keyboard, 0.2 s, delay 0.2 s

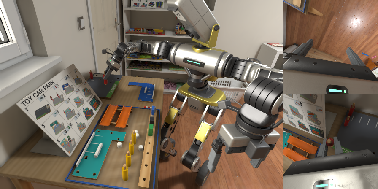R -224 449 959, -55 79 -27, -43 1 90, 21. L 244 372 278, 0 100 0, 99 0 11, 110. Base. Camera 613, 1 51 86, 100 -2 0

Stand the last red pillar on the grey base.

R> a21 f12 w52 e5 x21
